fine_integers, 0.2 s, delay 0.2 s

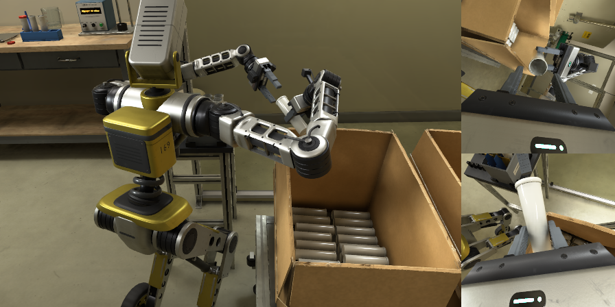R 296 -345 939, 34 55 -76, 85 -53 -1, 41. L 353 -253 989, -48 -77 -43, -22 -36 90, 59. Base. Camera -796 -694 1483, 75 41 -51, 46 -89 -4
29568,-34494,93887,-23322,-12864,-8610,4147,35295,-25330,98913,19522,-5589,-3583,5931,0,0,0

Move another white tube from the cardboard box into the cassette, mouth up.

29568,-34499,93893,-23323,-12864,-8612,2772,34533,-26313,98312,19629,-5677,-3659,5630,-1,4,3
